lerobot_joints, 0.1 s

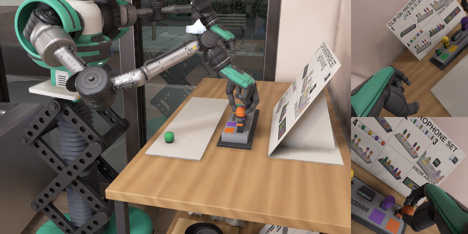R joints 59 28 -41 86 33 -81 33, 635 -161 964, 0 2 -100, 100 1 0, 17, tips 14 29 124, 24 58 125, 5 65 126, -10 42 56, -22 42 51. L joints 97 73 -86 116 -109 64 -143, 514 256 1026, 0 0 -100, -98 17 0, 28, tips 15 -17 124, 15 -77 125, 7 -43 74, -10 -40 66, -22 -39 60. Torso joints 269. Base. Camera 742 -1196 1312, -27 90 -34, 96 28 -1
{"right_j1.pos": 59.4, "right_j2.pos": 28.3, "right_j3.pos": -41.1, "right_j4.pos": 85.8, "right_j5.pos": 33.4, "right_j6.pos": -81.4, "right_j7.pos": 33.3, "right_grip.pos": 17, "right_thumb_x.pos": 14.3, "right_thumb_y.pos": 29.5, "right_thumb_z.pos": 124.0, "right_index_x.pos": 24.4, "right_index_y.pos": 57.8, "right_index_z.pos": 124.5, "right_middle_x.pos": 4.7, "right_middle_y.pos": 64.7, "right_middle_z.pos": 125.8, "right_ring_x.pos": -10.0, "right_ring_y.pos": 42.4, "right_ring_z.pos": 56.1, "right_little_x.pos": -21.8, "right_little_y.pos": 41.9, "right_little_z.pos": 51.0, "left_j1.pos": 96.5, "left_j2.pos": 72.6, "left_j3.pos": -85.6, "left_j4.pos": 115.6, "left_j5.pos": -109.0, "left_j6.pos": 63.8, "left_j7.pos": -142.6, "left_grip.pos": 30, "left_thumb_x.pos": 15.4, "left_thumb_y.pos": -16.8, "left_thumb_z.pos": 124.2, "left_index_x.pos": 14.7, "left_index_y.pos": -77.2, "left_index_z.pos": 125.2, "left_middle_x.pos": 6.5, "left_middle_y.pos": -43.3, "left_middle_z.pos": 74.3, "left_ring_x.pos": -9.7, "left_ring_y.pos": -40.3, "left_ring_z.pos": 66.0, "left_little_x.pos": -21.7, "left_little_y.pos": -38.6, "left_little_z.pos": 59.8, "t1.pos": 269.2, "forward.pos": 0.0, "left.pos": 0.0, "turn_left.pos": 0.0}

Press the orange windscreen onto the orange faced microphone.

{"right_j1.pos": 58.6, "right_j2.pos": 28.3, "right_j3.pos": -41.3, "right_j4.pos": 85.6, "right_j5.pos": 32.9, "right_j6.pos": -80.4, "right_j7.pos": 33.5, "right_grip.pos": 2, "right_thumb_x.pos": 16.3, "right_thumb_y.pos": 63.6, "right_thumb_z.pos": 109.0, "right_index_x.pos": 21.1, "right_index_y.pos": 44.1, "right_index_z.pos": 118.6, "right_middle_x.pos": 5.1, "right_middle_y.pos": 43.1, "right_middle_z.pos": 114.7, "right_ring_x.pos": -10.1, "right_ring_y.pos": 42.2, "right_ring_z.pos": 56.1, "right_little_x.pos": -21.2, "right_little_y.pos": 41.1, "right_little_z.pos": 51.1, "left_j1.pos": 96.5, "left_j2.pos": 72.6, "left_j3.pos": -85.6, "left_j4.pos": 115.6, "left_j5.pos": -109.1, "left_j6.pos": 63.8, "left_j7.pos": -142.6, "left_grip.pos": 29, "left_thumb_x.pos": 15.5, "left_thumb_y.pos": -16.9, "left_thumb_z.pos": 124.2, "left_index_x.pos": 15.2, "left_index_y.pos": -76.8, "left_index_z.pos": 125.2, "left_middle_x.pos": 6.5, "left_middle_y.pos": -43.3, "left_middle_z.pos": 74.4, "left_ring_x.pos": -9.7, "left_ring_y.pos": -40.3, "left_ring_z.pos": 66.1, "left_little_x.pos": -21.3, "left_little_y.pos": -38.6, "left_little_z.pos": 59.0, "t1.pos": 269.2, "forward.pos": 0.0, "left.pos": 0.0, "turn_left.pos": 0.0}
